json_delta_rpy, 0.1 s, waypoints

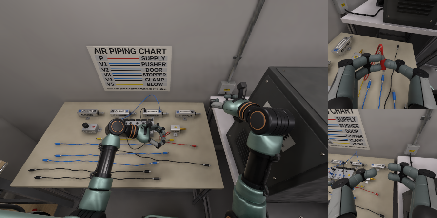R 557 -179 366, 83 22 -52, 26 -97 0, 21, tips 0 -20 129, 12 19 130, -12 18 130. L 479 37 171, 22 -84 -50, -97 -25 0, 4, tips 0 13 129, 12 -9 131, -12 -8 131. Base. Camera 131 8 769, 66 7 -75, 10 -100 0

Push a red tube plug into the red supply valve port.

{"right": {"position": {"x": -2.8, "y": -2.6, "z": 0.8}, "rotation": {"roll": 0.1, "pitch": -0.1, "yaw": 0.1}, "thumb": {"thumb_x": 0.0, "thumb_y": 0.1, "thumb_z": 0.0}, "index": {"index_x": 0.0, "index_y": 0.1, "index_z": 0.1}, "middle": {"middle_x": 0.0, "middle_y": 0.3, "middle_z": -0.1}}, "left": {"position": {"x": -2.3, "y": -2.0, "z": 1.0}, "rotation": {"roll": -0.5, "pitch": 0.0, "yaw": -0.3}, "grip": 0.00, "thumb": {"thumb_x": 0.0, "thumb_y": -12.2, "thumb_z": -8.0}, "index": {"index_x": 0.0, "index_y": 11.0, "index_z": -7.0}, "middle": {"middle_x": 0.0, "middle_y": 12.0, "middle_z": -7.0}}, "base": {"forward": 20.1, "left": 18.0, "turn_left": 1.4}}
